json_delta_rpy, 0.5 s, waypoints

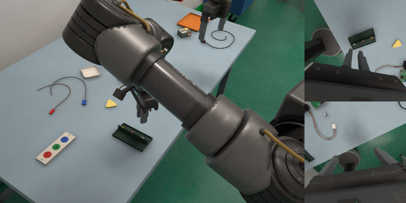R 569 -278 244, 0 0 -100, 0 -100 0, 110. L 490 148 131, 0 0 -100, 94 -35 0, 18. Base. Camera 40 608 794, 49 -55 -68, -70 -71 7

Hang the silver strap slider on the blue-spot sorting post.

{"right": {"position": {"x": 0.1, "y": 0.2, "z": -0.1}}, "left": {"position": {"x": -11.9, "y": -5.1, "z": -52.0}, "rotation": {"roll": -0.1, "pitch": 0.2, "yaw": -34.8}}, "base": {"forward": 0.1, "left": 0.0, "turn_left": 0.0}}
